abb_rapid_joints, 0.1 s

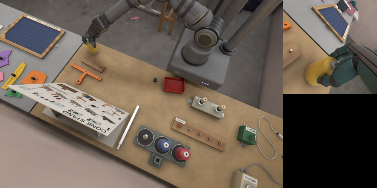R joints 97 60 34 76 100 -31 -110, 200 -580 60, 0 0 -100, -3 -100 0, 42, tips 13 13 105, 17 67 105, 3 68 105. Torso joints 575. Base. Camera 620 -101 761, -35 -10 -93, -40 91 5
MoveAbsJ [96.7,59.7,34.3,76.1,99.8,-31.5,-110.1], vmax, fine, tool0;
g_MoveTo 41.6;
Set_thumb [12.9,12.9,104.6];
Set_index [17.5,66.7,105.3];
Set_middle [3.3,67.6,105.1];
Set_torso [574.6];
Set_base [0.0,0.0,0.0];

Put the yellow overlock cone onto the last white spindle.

MoveAbsJ [98.4,54.2,37.1,81.4,102.0,-32.5,-111.9], vmax, fine, tool0;
g_MoveTo 26.7;
Set_thumb [14.4,32.9,100.1];
Set_index [17.5,51.2,102.3];
Set_middle [3.3,59.1,103.6];
